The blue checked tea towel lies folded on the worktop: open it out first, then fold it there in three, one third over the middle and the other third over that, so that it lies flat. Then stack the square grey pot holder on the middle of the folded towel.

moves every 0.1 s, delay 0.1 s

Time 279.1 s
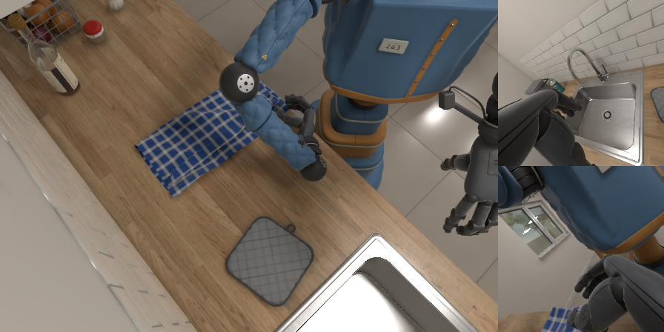C568 R528729387432526568570500571029t517524624i526570625m506570625r485571621e497676370 L594659295500600499507501600096t517513622i529395624m506393625r482393621e667639343

R492489501488508489500
R492488501488508490500
R491489501488507490500t500499500
R491490502487507489500
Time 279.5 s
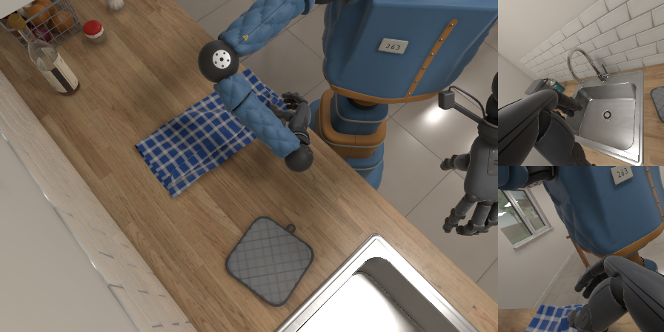C568 R525726387446549568578500562030t517523624i526570625m506570625r485571621e486668379 L594659295500600499507501600096t517513622i529395624m506393625r482393621e667639343

R491491503487508489500
R491492504488508490500
R491493504488508492500
R491494504487510495500
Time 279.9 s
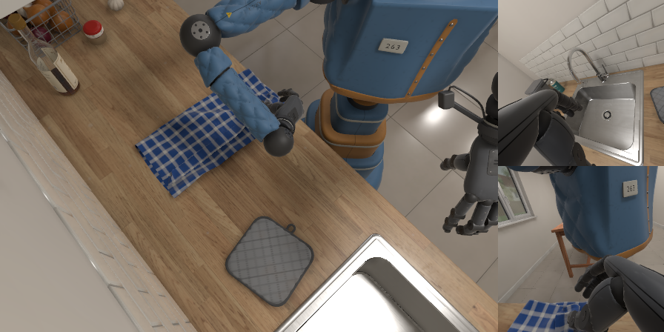C568 R521723387463569562585498553031t517523624i526570625m506570625r485571621e476663392 L594659295500600499507501600096t517513622i529395624m506393625r482393621e667639343

R491495504487512497500
R491496505487512497500
R492497506486511497500
R492498506486511498500
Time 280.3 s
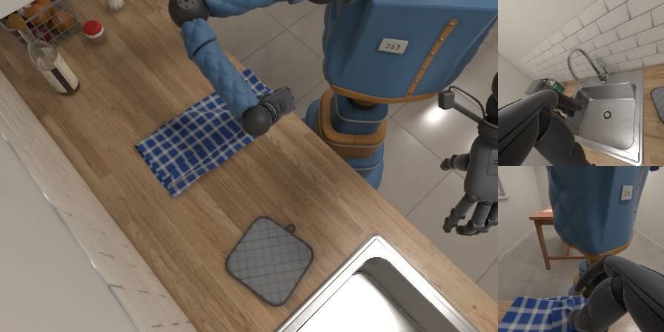C568 R517723389477582552593502537031t517523624i526570625m506570625r485571621e469659409 L594659295500600499507501600096t517513622i529395624m506393625r482393621e667639343

R491498506487512498500
R491499507487512497500
R491499507486511497500
R491499507487511498500
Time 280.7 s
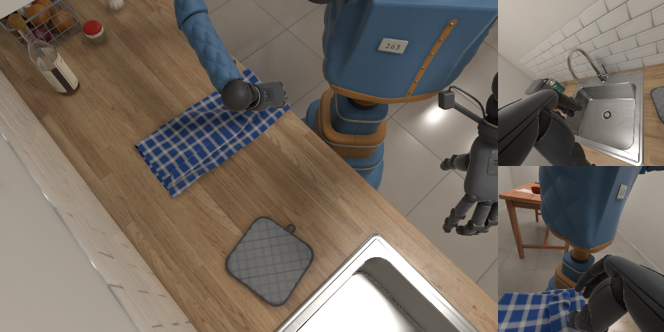C568 R513723390488592536598505520031t517523624i526570625m506570625r485571621e466657428 L594659295500600499507501600096t517513622i529395624m506393625r482393621e667639343

R492500507487512498500
R492500507486512497500e507500544
R492500508486512497500e510502545 Le501496501
R492500508487512498500e512501544
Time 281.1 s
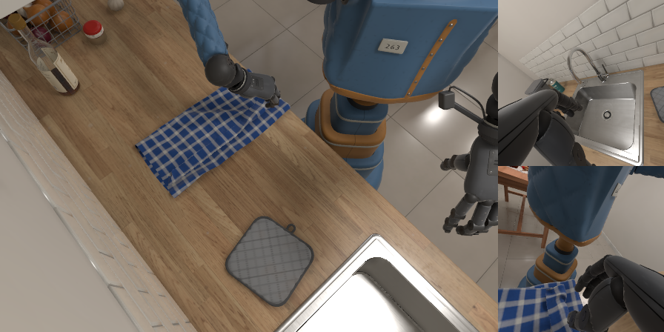C568 R510724392497598518600503501031t517523624i526570625m506570625r485571621e468655447 L594659295500600499507501600096t517513622i529395624m506393625r482393621e667639343

R493499507488510498500e513502538
R494500506490508498500e512502529
R496500503493506499500
R499499502
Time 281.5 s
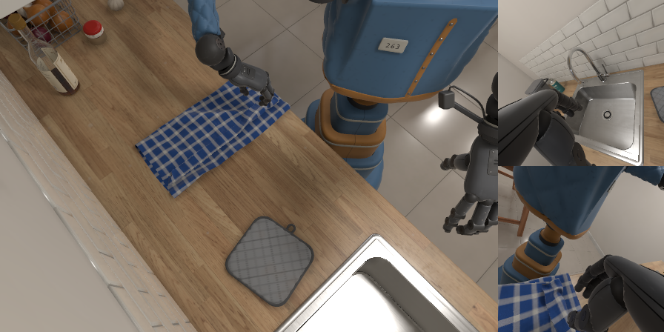C568 R506724394501600501599499486031t517523624i526570625m506570625r485571621e473656464 L594659295500600499507501600096t517513622i529395624m506393625r482393621e667638343

hold
R501498501500500500500
hold
hold
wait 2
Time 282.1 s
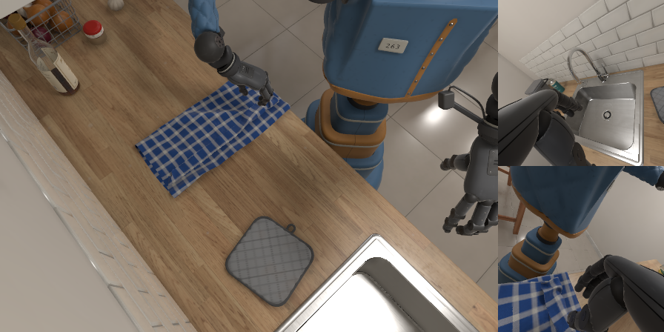C568 R506724394502600500599498485031t517523624i526570625m506570625r485571621e475656467 L594659295500600499507501600096t517513622i529395624m506393625r482393621e667638343

hold
hold
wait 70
R494499494500502500500
R484500487500504500500
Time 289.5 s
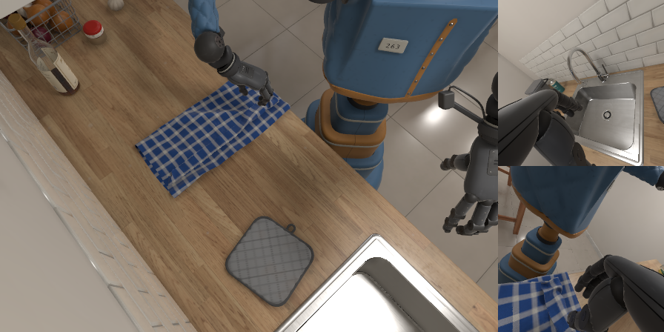C568 R506724394502600500599498485031t517523624i526570625m506570625r485571621e474656467 L594659295500600499507501600096t517513622i529395624m506393625r482393621e667638343

R475500478500506500500
R469500472500508500500
R465500469500509500500
R464500468499510500500
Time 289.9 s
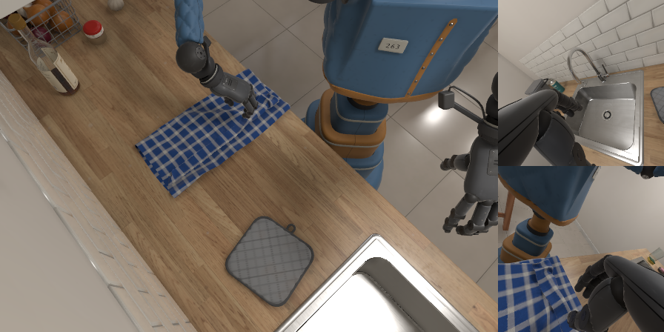C568 R494725383502600500597498475031t517523624i526570625m506570625r485571621e471657460 L594659295500600499507501600096t517513622i529395624m506393625r482393621e667638343

R464500468499510501500
R464500468500509501500
R465501468500509501500
R465503467499509501500
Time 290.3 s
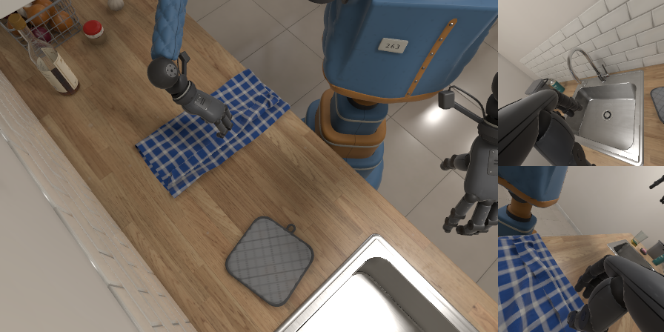C568 R477725369502600500592498461031t517523624i526570625m506570625r485571621e468657448 L594659295500600499507501600096t517513622i529395624m506393625r482393621e667638343

R465504467499507501500
R466504467500505501500
R466504467500505501500
R467505467500506501500
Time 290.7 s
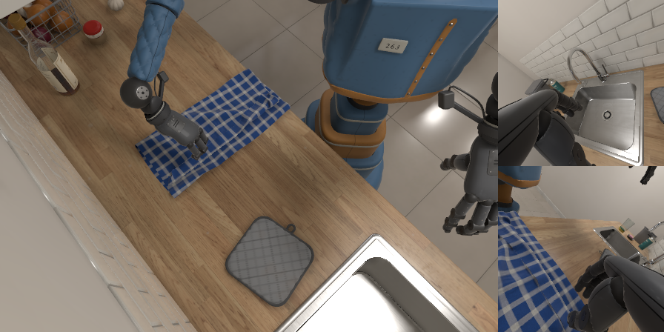C568 R462728354502600499588498452031t517523624i526570625m506570625r485571621e466657431 L594659295500600499507501600096t517513622i529395624m506393625r482393621e667638343

R468506469499506501500
R472505472498505502500
R479503479498505505500
R487501487497505507500e503499485
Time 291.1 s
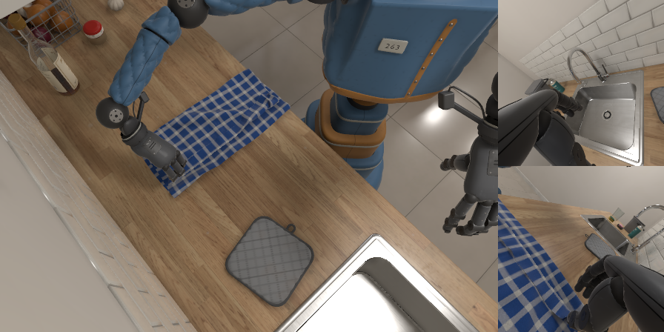C568 R448731340501600498584498445031t517523624i526570625m506570625r485571621e468659410 L594659295500600499507501600096t517513622i529395624m506393625r482393621e667638343

R494499495
hold
hold
hold
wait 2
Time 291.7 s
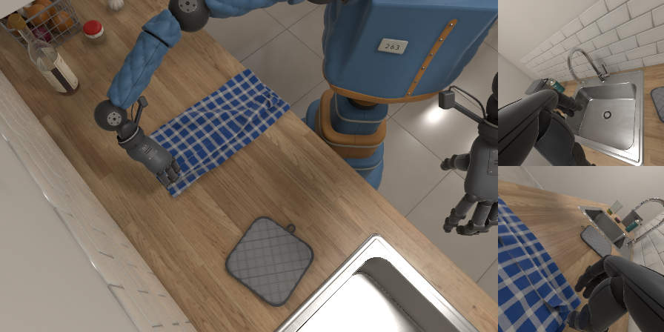C568 R445731337495600496582501442031t517523624i526570625m506570625r485571621e469659407 L594659295500600499507501600096t517513622i529395624m506393625r482393621e667638343

hold
hold
hold
R502498502
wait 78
R502502508499505498500t500501500i500499500m500499500r500499500
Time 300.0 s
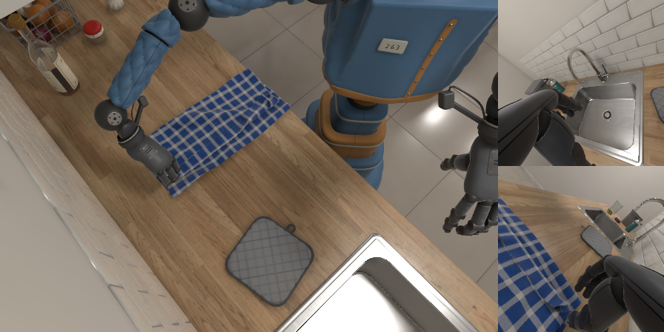C568 R445731338495600496582501442031t517523624i526570625m506570625r485571621e469659407 L594659295500600499507501600096t517513622i529395624m506393625r482393621e667638343

R502506516499509495500t500505499i500497499m500498499r500496500
R501509521498511493500t501517496i499490497m500495498
R502511521498512493500t500504500i500496500m500496500r500496500
R502514518499511495500t500504499i500498500m500499500
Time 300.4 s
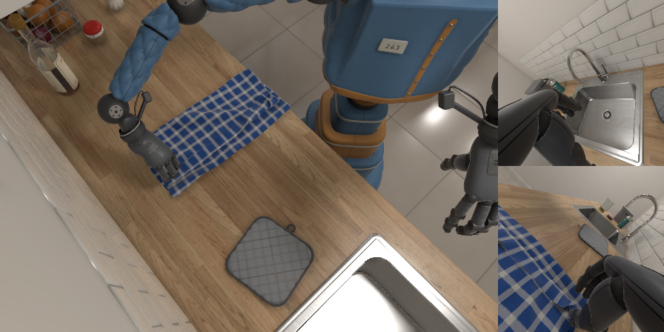C568 R446734343501600494575495434021t517529622i525566624m506568624r486568621e468659414 L594659295500600499507501600096t517513622i529395624m506393625r482393621e667638343

R502516513499508496500t501512496i499493498m500496499
R502517507t500498500i500501500m500500501
R502515503t501506499i500497500m500497500
R502512501t499490503i500505502m500501501
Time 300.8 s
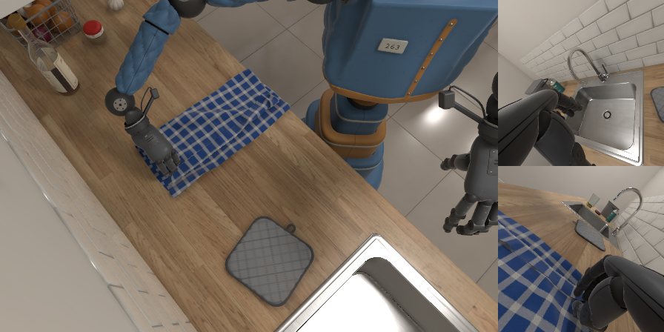C568 R446742348507599493566490425008t517538620i525560623m506564624r486565621e467661419 L594659295500600499507501600096t517513622i529395624m506393625r482393621e667638343

R501508501t500496502i500502501r500497500
R502504500t500494501i500503500r500499500
R503501500501500501500t500494501i500503500m500502500r500502500
R504502499t499490501i501506500m500505500r499506500e501505499
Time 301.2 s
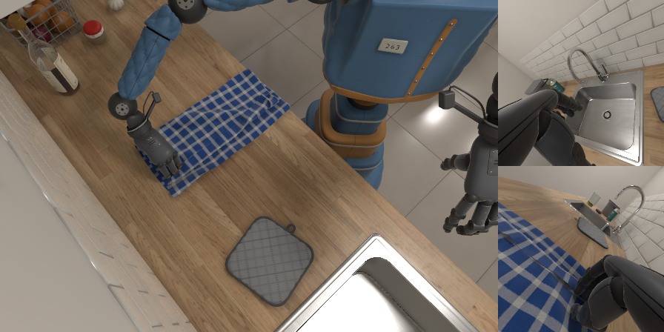C568 R446745348507599492566490425014t517534622i525564624m506565624r486564621e467663417 L594659295500600499507501600096t517513622i529395624m506393625r482393621e667638343

R504502499501500501500t500492502i500504501m500503500r500504500
R503502500t499488501i501506500m500506500r499506500
R503502499t499489502i500503500m500503500r500503500
R503502499t499484501i501505500m500506500r499506500
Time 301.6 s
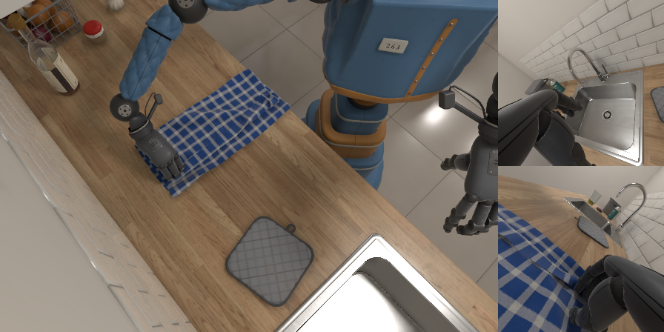C568 R447745347505600494565492425025t517528622i526570625m506569624r485569621e467663417 L594659295500600499507501600096t517513622i529395624m506393625r482393621e667638343

R503502500501500501500i500502500m500503500r500502500
R503503500t499483500i500505500m500507500r499506500
R502503501t499486501i500503500m500504500r500503500
R503503501t500483500i501506500m500505500r499506500
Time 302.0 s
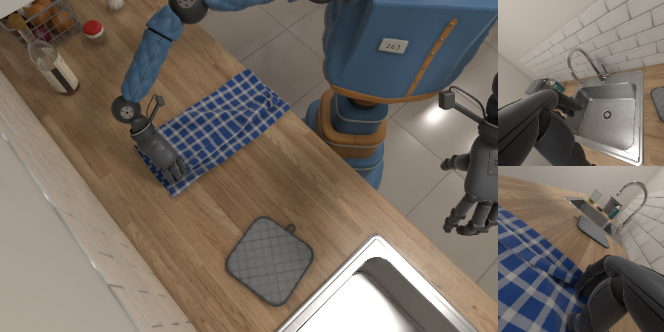C568 R448745345505600494565493425039t517519623i526574624m506575624r485575621e467663417 L594659295500600499507501600096t517513622i529395624m506393625r482393621e667638343

R503503501501499500500i500503500m500502500r500503500
R502503501t500484500i500505500m500504500r500505500
R502503501
Rt500491500
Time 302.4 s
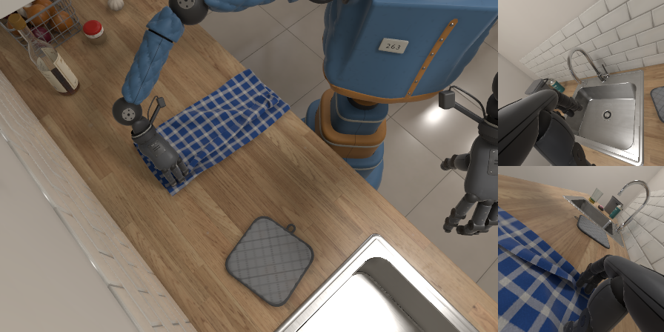C568 R449745344504600496566494425056t517507623i527580624m506580624r484580621e468663416 L594659295500600499507501600096t517513622i529395624m506393625r482393621e667638343

Rt500503500i500497500m500498500r500497500
Rt501516500i499492500m500495500r501493500
Rt502527498i499487499m500493499
R503503502499500500500t502530497i499487498m500493499r500495500
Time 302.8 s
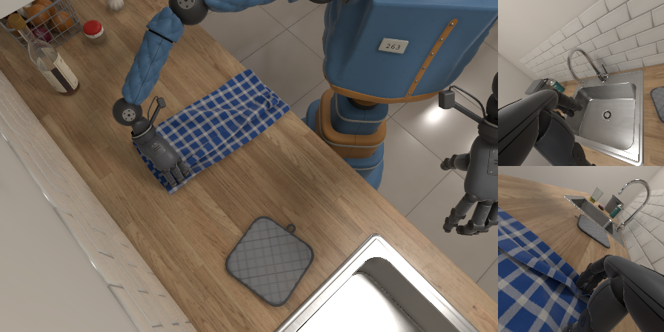C568 R449745345504600496566495425057t516505623i526578624m506579624r485579621e468663416 L594659295500600499507501600096t517513622i529395624m506393625r482393621e667638343

Rt502520497i499491498m500493499r501493500
R503502501t500506500i500495500m500493500r501491500
Rt500497501r501491500
Rt499496502i500499501m500496501r501493500
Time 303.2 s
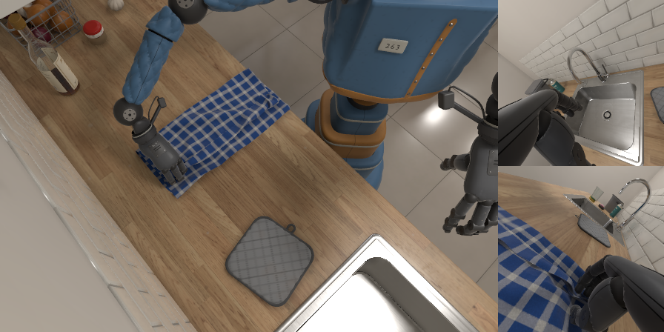C568 R449746345503600496565495425021t518531621i525566623m506570623r485570621e467663417 L594659295500600499507501600096t517513622i529395624m506393625r482393621e667638343

Rt499496501m500497500r500495500
R501501502i500499500m500497500r500496500
Rr500496500
Rt500496501
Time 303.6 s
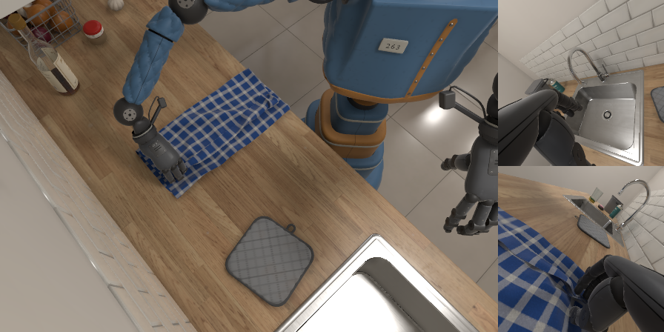C568 R449746344504600495566494425019t517529622i525564624m506566624r486562621e467663417 L594659295500600499507501600096t517513622i529395624m506393625r482393621e667638343

Rt500495502i500500501
hold
hold
Rt499496501i500499500m500498501r500498500
hold
Ri500499500
Rt499497501i500498500m500498500r500498500
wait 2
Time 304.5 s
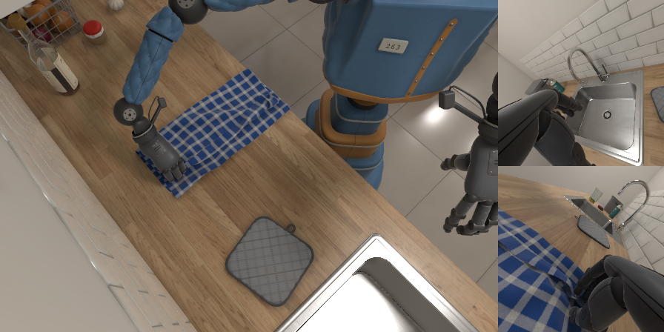C568 R449745344504600495565494425017t517529623i525563625m506563625r487557621e467663417 L594659295500600499507501600096t517513622i529395624m506393625r482393621e667638343

Rt499498501i500498500
Rm500499500r500499500
Rm500498500
Rt500498501r500498500
Ri500498500
Rt500499501m500498500
Ri500498499
Rt499499500i500497499m500498499r500499500
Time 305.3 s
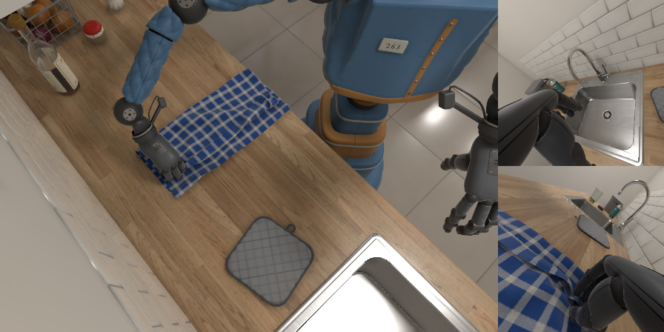C568 R449745344504600495565494425014t518530623i525561625m506561625r487555621e467663417 L594659295500600499507501600096t517513622i529395624m506393625r482393621e667638343

Rt499500500m500498499r500498500
hold
Rm500499500
hold
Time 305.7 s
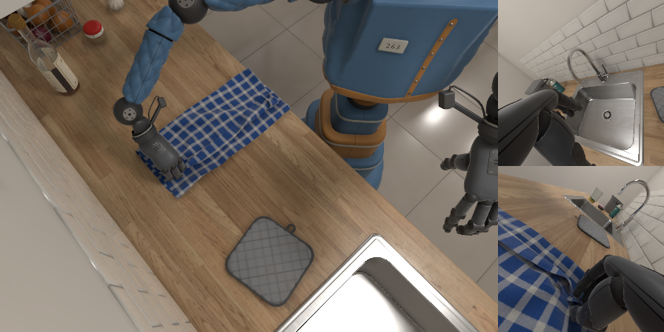C568 R449745345504600495565494425011t517531623i525559624m506559624r487553621e467663417 L594659295500600499507501600096t517513622i529395624m506393625r482393621e667638343

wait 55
R501501502i500500501m500501500r500502500
Rt499496500i500505500m500506500r499509500
R501501501t500495500i501509500m500509500r499514500
Rt500494501i501509500m500508500r499509499
Rt499494501i501507500r499507500
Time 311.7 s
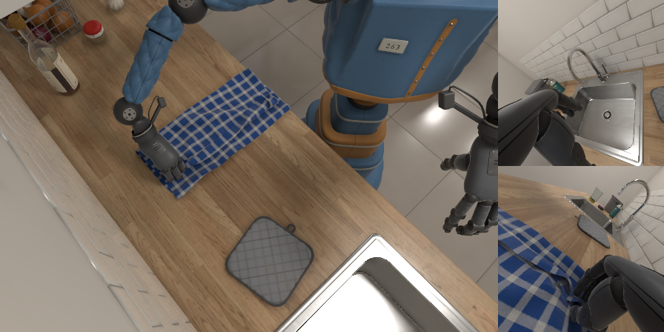C568 R449745345504600495565494425016t517530622i525563624m506564624r486561621e467663417 L594659295500600499507501600096t517513622i529395624m506393625r482393621e667638343

Rt499493501i500503500
Rt499491501i500502500m500502500r500504500
Rt499489501i500502500m500503500r500504500
Rt499489501
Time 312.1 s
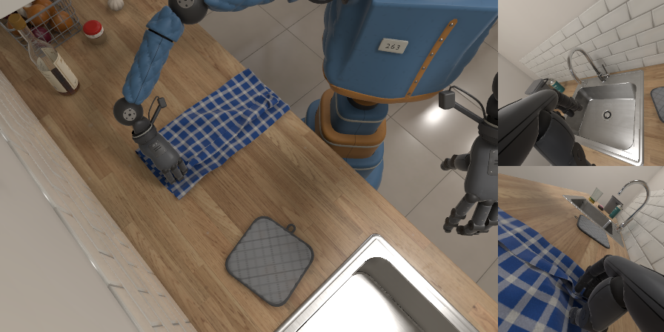C568 R449745344504600495565494425025t517528623i526569625m506568624r486568621e467663417 L594659295500600499507501600096t517513622i529395624m506393625r482393621e667638343

Rt499490501
Rt499489501i500503500m500503500r500503500
Rt500489501i500503500m500503500r500504500
Rt500489501i500503500m500503500
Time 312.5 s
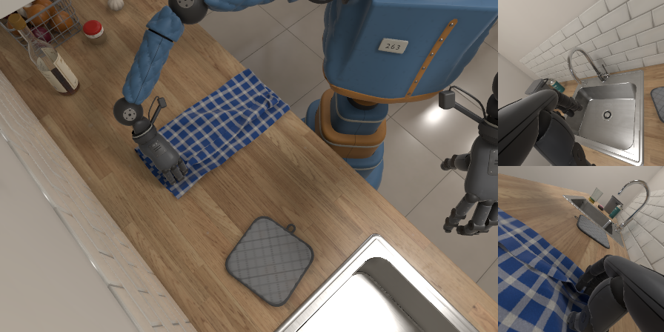C568 R449745344504600495565494425034t516521623i526571625m506572624r485571621e467663417 L594659295500600499507501600096t517513622i529395624m506393625r482393621e667638343

Rt500488500i500504500m500504500r500504500
Rt500490500
hold
Rt501492500i500504500m500504500r500504500
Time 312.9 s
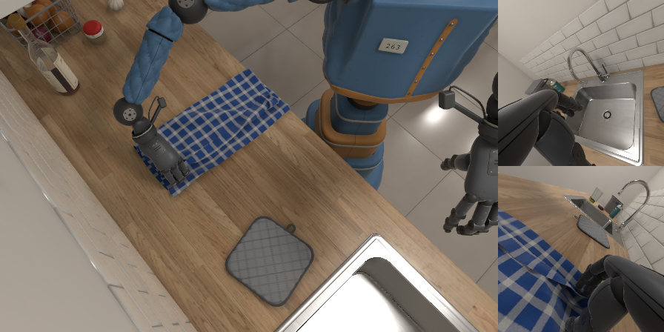C568 R449745344504600495566494425046t516513623i526576625m506576624r485576621e467663417 L594659295500600499507501600096t517513622i529395624m506393625r482393621e667638343

Rt501492500
Rt501492500i500504500m500504500r500504500
Rt501492500i500504500m500504500r500504500
Ri500504500r500504500
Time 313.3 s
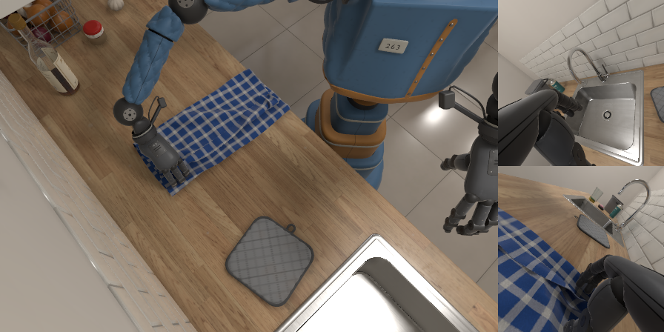C568 R449745344503600496566494425055t517509623i527580625m506580624r484580621e467663417 L594659295500600499507501600096t517513622i529395624m506393625r482393621e667638343

Rt500493500i500504500m500504500r500504500
R501502503500499500500t500493500i500504500m500504500r500504500
R500500504503500502500
R499498505506500505500t500493500i500504500m500504500r500503500
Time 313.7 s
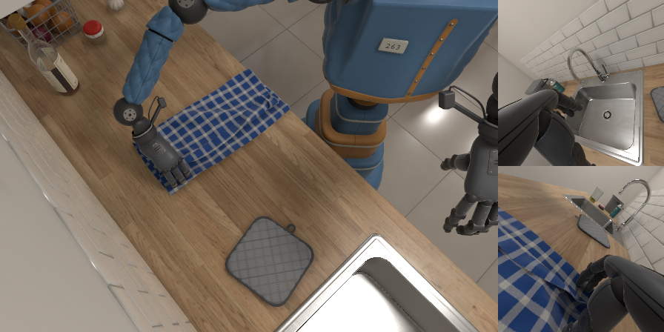C568 R449745344503600496566495425063t517505623i527584625m506584624r484585621e467663417 L594659295500600499507501600096t517513622i529395624m506393625r482393621e667638343

R500495503508500507500i500504500m500504500
R502494501508500507500t500502500i500502500m500503500
R502495501t500508501i500496500m500498500r500496500
R502497501501500501500t501519501i499489500m500494500r501493500
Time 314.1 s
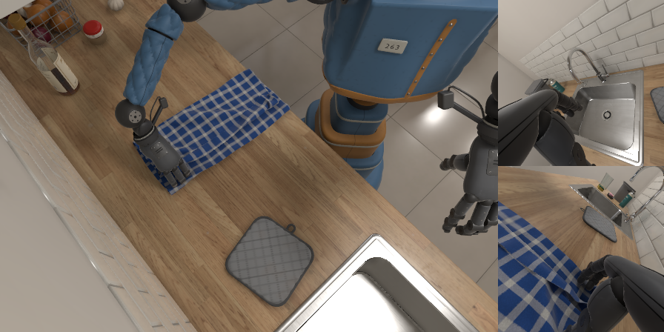C568 R448745346494600507566509425073t517499623i527588625m506589624r484588621e467661417 L594659295500600499507501600096t517513622i529395624m506393625r482393621e667638343

Rt501527499i499484499m500491499
Rt500498499i500504500m500502500r500504500
Ri501510500
hold
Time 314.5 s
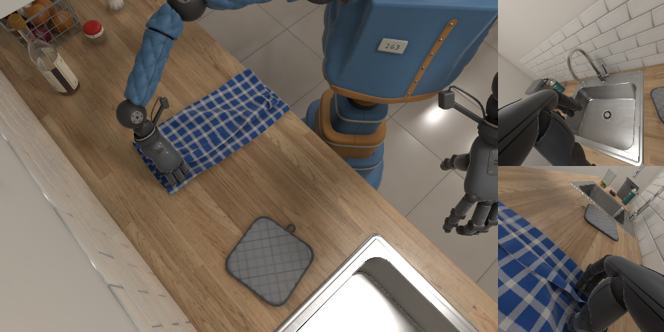C568 R448744346493599508565510425044t517519624i526577624m506583624r484583621e467661417 L594659295500600499507501600096t517513622i529395624m506393625r482393621e667638343

R501497500
hold
hold
hold
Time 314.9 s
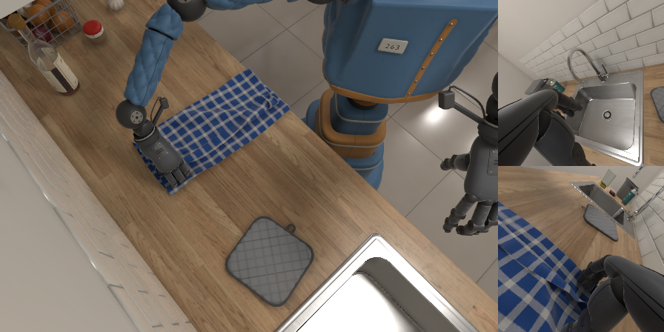C568 R448744345493599508566510425066t517506623i527587624m506588624r484588621e467661417 L594659295500600499507501600096t517513622i529395624m506393625r482393621e667638343

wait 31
R500497500496500497500t500503500i500497500m500497500r500497500
R499496500493500494500t500508500i500496500m500498500r501494500
R499497501494500495500t500503500i500498500r500498500
R501498500496500497500t500505500i499495500m500495500r500495500
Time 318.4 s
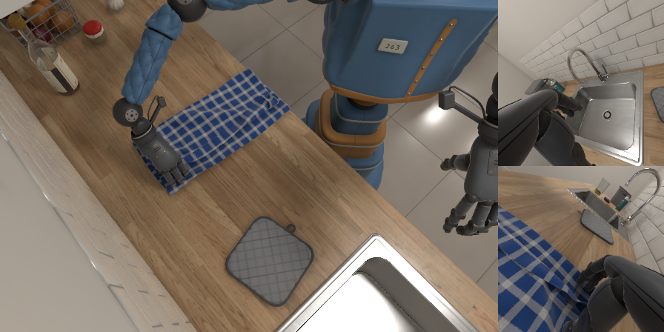C568 R448744345499600502566502425058t517510623i527584624m506586624r484584621e467661417 L594659295500600499507501600096t517513622i529395624m506393625r482393621e667638343

R502498500497500498500t500504500i499495500r500496500
R502498501497500498500t500505500i499495500m500495500r500495500
Rt500504500i500495500m500495500r500495500
R501498501499500499500t500503500i500495500m500495500r500495500
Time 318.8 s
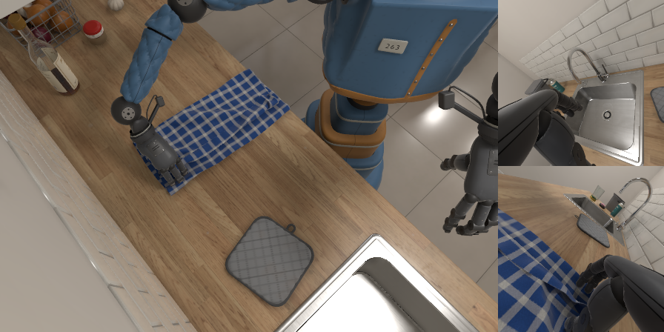C568 R448744345502600497566496425049t517515623i526579625m506581624r485579621e467662417 L594659295500600499507501600096t517513622i529395624m506393625r482393621e667638343

Rt500503500i500495500m500495500r500495500
R502499501t500503500i500495500m500495500r500495500
R502499501499500499500t500504500i500495500m500495500r500495500
Rt500504500i500496500m500495500r500494500
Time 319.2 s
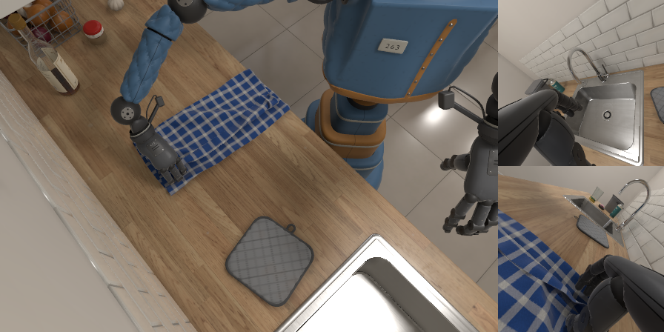C568 R448744344503600496566495425039t517518623i526573625m506574624r485573621e467662417 L594659295500600499507501600096t517513622i529395624m506393625r482393621e667638343

R501498501499500499500t500504500i500496500m500495500
R502497501t500506500i500496500m500495500r501494500
R502497501499500500500t500504500i500496500m500495500
R502497500499500500500t500506500i500496500m500495500r500494500
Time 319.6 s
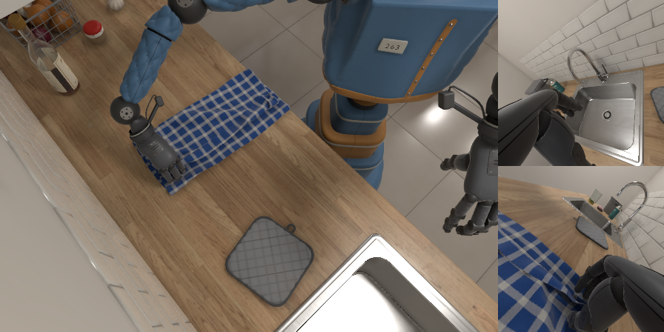C568 R448743344505600495566493425027t517524623i525568625m506568624r486566621e467663417 L594659295500600499507501600096t517513622i529395624m506393625r482393621e667638343

R501497500499500499500i500495500m500495500
R501497500499500499500t500504500i500495500m500496500
R502498501t500504500
Ri500499500m500499500
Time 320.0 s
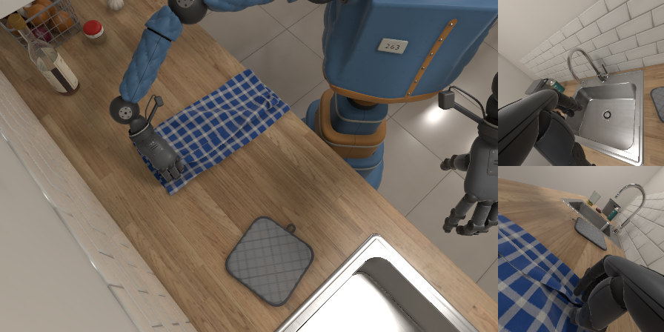C568 R448743344506600494566491425017t517529624i525562625m506562624r486561621e467663417 L594659295500600499507501600096t517513622i529395624m506393625r482393621e667638343

Rt500509498i500495499m500497499r500495500
Rt500501500i500498500m500498500r500497500
Rt500503500i500496500m500496500r501494500
Ri500497501m500496501r501494500
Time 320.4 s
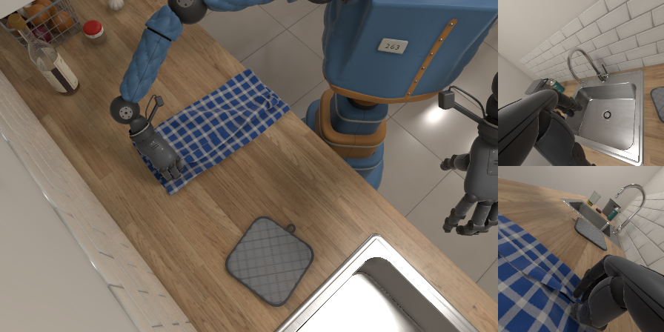C568 R448743344506600494566491425008t517534623i525559624m506559624r486558621e467663417 L594659295500600499507501600096t517513622i529395624m506393625r482393621e667638343

Rt500503500i500496500m500496500r501494500
Rt500503500i499495500m500495500r501494499
Rt500503501i499494500m500495500r500495499
Rt500503500i499494499m500495500
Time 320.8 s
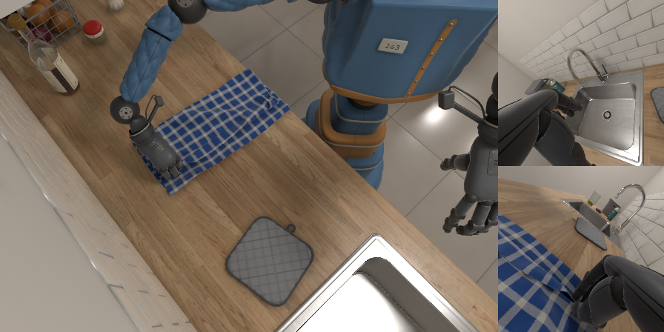C568 R448743344506600494566491425000t517537623i524554625m506554625r487550621e467663417 L594659295500600499507501600096t517513622i529395624m506393625r482393621e667638343

Rt500505500i500494499m500495500r500498500
Rt500507500m500495500
Rt501512497i499493498m500496498
Rt503528488i499483493m500491495
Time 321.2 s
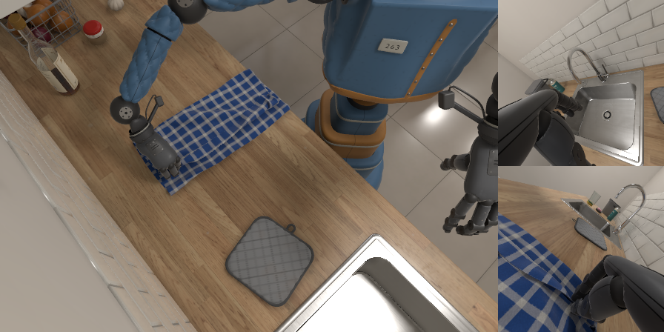C568 R448743344506600494566491425000t517538625i524552625m506550626r487547621e467663417 L594659295500600499507501600096t517513622i529395624m506393625r482393621e667638343

Rt506541477i498474487m500487492
Rt507542475i498474486m500487493
Rt508537477
Rt508536478
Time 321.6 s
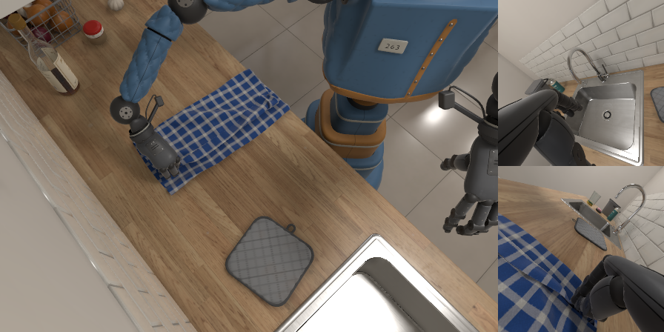C568 R449743344506600494566491425000t514546622i524547624m506548625r487547621e467663417 L594659295500600499507501600096t517513622i529395624m506393625r482393621e667638343

Rm500487492
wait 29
R501488501
R501480501500501500500t507529484i498481490m500490494r500501500
R502482502500506500500t504510495i500496497m500501498r499506500
R502489503500512500500t503499501i500502500m500503499r500505500
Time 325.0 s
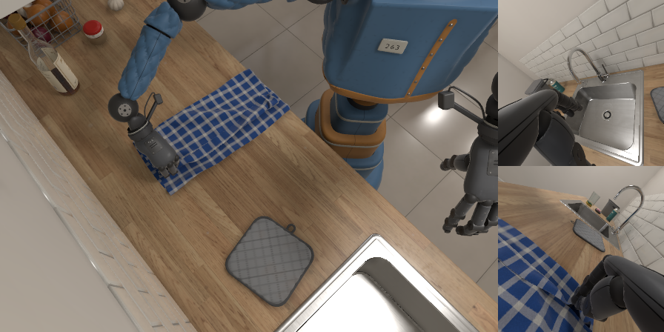C568 R448739344506600494565492425000t514546622i524548624m506549625r487548621e467661419 L594659295500600499507501600096t517513622i529395624m506393625r482393621e667638343

R502494502500516500500t502490502i501511501m500508500r499509500
R502497501501518500500t501494501i500503500m500504500r500503500
R501498501501518500500t501490501i501507500m500508500r499507500
R501498501501518500500t500497500i500501499m500502500r500502500
